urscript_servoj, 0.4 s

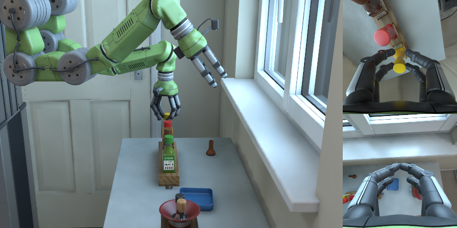R joints 14 -4 86 51 49 -119 120, 629 -300 437, 61 0 -79, 0 -100 0, 0, tips 18 -6 146, 18 7 145, -18 24 146, -18 -24 146. L joints -9 -20 72 53 49 -133 32, 479 132 172, 0 0 -100, -90 44 0, 20, tips 18 18 146, 18 -18 147, -18 -20 147, -18 19 147. Torso joints 802. Base. Camera 504 -1449 719, 0 95 -32, 100 0 1
servoj([0.2516, -0.0695, 1.5002, 0.8981, 0.8544, -2.0740, 2.0879]) # right
rq_move(255) # right
set_thumb([0.018, -0.006, 0.146]) # right
set_index([0.018, 0.007, 0.145]) # right
set_middle([-0.018, 0.024, 0.146]) # right
set_ring([-0.018, -0.024, 0.146]) # right
servoj([-0.1644, -0.3463, 1.2624, 0.9263, 0.8532, -2.3242, 0.5658]) # left
rq_move(215) # left
set_thumb([0.018, 0.018, 0.146]) # left
set_index([0.018, -0.018, 0.147]) # left
set_middle([-0.018, -0.020, 0.147]) # left
set_ring([-0.018, 0.019, 0.147]) # left
set_torso([0.802])
set_base([0.000, 0.000, 0.0000])

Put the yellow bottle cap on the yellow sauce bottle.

servoj([0.2510, -0.0676, 1.4990, 0.8969, 0.8536, -2.0734, 2.0879]) # right
set_thumb([0.018, -0.004, 0.145]) # right
set_index([0.018, 0.005, 0.144]) # right
set_middle([-0.018, 0.023, 0.146]) # right
servoj([-0.1318, -0.3420, 1.1540, 1.0777, 0.9296, -2.4192, -0.3227]) # left
set_thumb([0.018, 0.019, 0.146]) # left
set_middle([-0.018, 0.011, 0.133]) # left
set_ring([-0.018, -0.011, 0.133]) # left
set_base([0.000, 0.000, 0.0001])
